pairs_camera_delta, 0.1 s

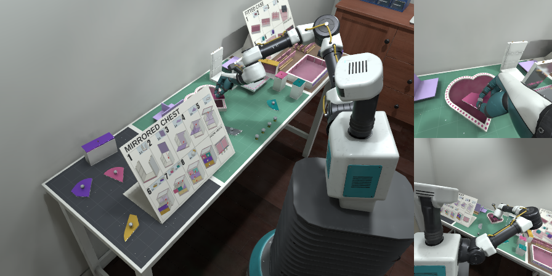R 46 -201 1526, -54 71 45, -32 -67 67, 2, tips 15 35 124, 16 57 125, 7 45 62, -10 43 56, -22 42 51. Base. Camera 997, 3 -71 -70

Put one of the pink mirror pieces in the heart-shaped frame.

position x=+0 y=+0 z=+2 rotation rx=-0.1 ry=+0.0 rz=+0.0 grip=-2 thumb thumb_x=+3 thumb_y=+15 thumb_z=-5 index index_x=+3 index_y=-15 index_z=-6 middle middle_x=+0 middle_y=+0 middle_z=+0 ring ring_x=+0 ring_y=+0 ring_z=+0 little little_x=+0 little_y=+0 little_z=+1 | base forward=+0 left=+0 turn_left=+0.0
